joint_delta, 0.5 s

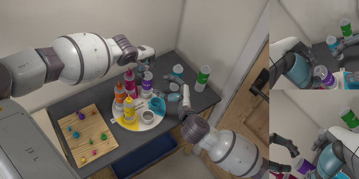R joints 35 26 -44 117 -35 -53 144, 706 -3 949, 73 66 -20, 67 -74 0, 63, tips 21 17 153, 34 99 154, 9 100 154. L joints 127 37 -124 100 82 -26 27, 770 58 993, 3 -5 -100, -73 68 -5, 35, tips 22 -30 153, 34 -86 155, 9 -85 154. Torso joints 494. Base. Camera 129 215 1757, 58 -10 -81, -18 -98 -1

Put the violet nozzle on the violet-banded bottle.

R501499500500500499499501t500500500i500500500m500501500 L538530506517555474458499t500500500i500500500m500500500 B500500500
